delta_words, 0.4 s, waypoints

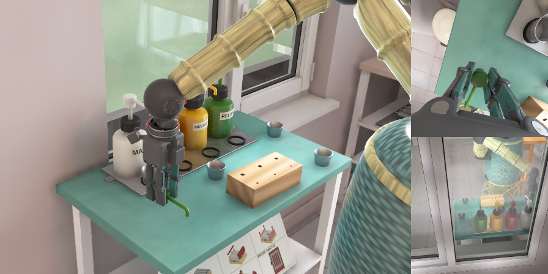R -68 671 1015, -1 100 1, 60 0 80, 30. Camera 751, 2 46 89, 100 -5 0

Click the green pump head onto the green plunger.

R right 50 up 98 away 106 tipaway 0 close 8
